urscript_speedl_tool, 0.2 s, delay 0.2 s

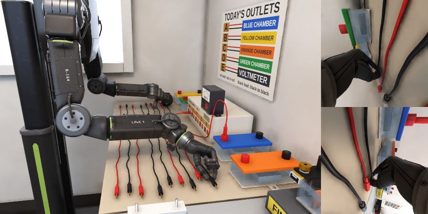R 148 400 585, 15 64 -75, 98 -4 17, 3, tips 11 28 104, 13 52 105, 5 37 63, -8 34 55, -18 33 50. L 34 400 1330, -11 64 76, -98 3 -17, 2, tips 12 -28 105, 13 -50 106, 6 -36 63, -8 -34 55, -18 -33 50. Base. Camera 410, 0 30 95, 100 0 0

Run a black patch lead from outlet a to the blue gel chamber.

speedl(in_tool([-0.019, 0.001, -0.012, 0.00, 0.00, 0.00]), a=5) # right
rq_move(255) # right
set_thumb([0.003, 0.030, -0.009]) # right
set_index([0.006, -0.020, -0.009]) # right
set_middle([0.000, 0.000, -0.016]) # right
set_ring([0.000, 0.000, -0.010]) # right
set_little([0.004, 0.000, -0.005]) # right
speedl(in_tool([-0.020, 0.002, -0.016, 0.00, 0.00, 0.00]), a=5) # left
rq_move(255) # left
set_thumb([0.002, -0.006, -0.002]) # left
set_index([0.000, 0.000, 0.000]) # left
set_middle([0.000, 0.000, -0.006]) # left
set_ring([0.000, 0.000, 0.000]) # left
set_little([0.000, 0.000, 0.000]) # left
set_base([0.000, 0.000, 0.00])
